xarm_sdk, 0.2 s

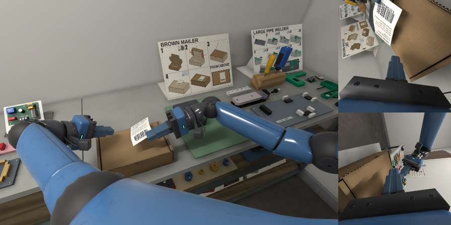R 532 46 143, 33 91 -24, 9 23 97, 0. L 657 135 126, 7 -82 -57, -5 57 -82, 0. Base. Camera 215 248 566, 56 -50 -66, -66 -75 1
right.set_servo_cartesian([531.6, 46.1, 143.1, 104.0, -0.1, 160.0])
right.set_gripper_position(0)
left.set_servo_cartesian([656.6, 134.6, 126.0, -124.9, 0.0, -174.9])
left.set_gripper_position(0)
base.move(0.0, 0.0, 0.0)

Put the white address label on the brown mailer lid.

right.set_servo_cartesian([531.7, 46.9, 142.4, 104.0, -0.1, 160.0])
right.set_gripper_position(1)
left.set_servo_cartesian([656.0, 133.9, 125.7, -124.9, 0.0, -174.8])
